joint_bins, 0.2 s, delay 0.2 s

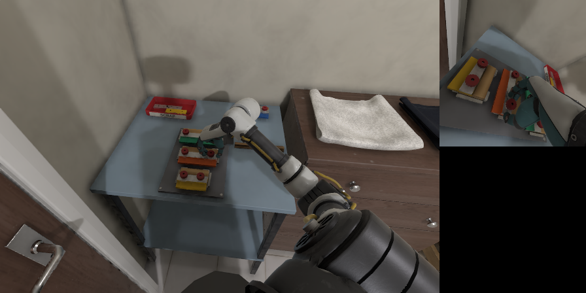R joints 13 43 107 58 -79 -19, 475 -364 55, -1 -1 -100, 85 53 -2, 35, tips 15 22 124, 24 72 126, 6 72 125, -10 41 66, -22 40 59. Torso joints 358. Base. Head -39 44. Camera 68 -58 611, 53 -45 -72, -63 -77 2

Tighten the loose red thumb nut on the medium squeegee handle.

163 109 88 130 70 48 60 128 132 127 128 125 127 128 126 127 128 128 128 128 128 128 128 128 128 128 128 128
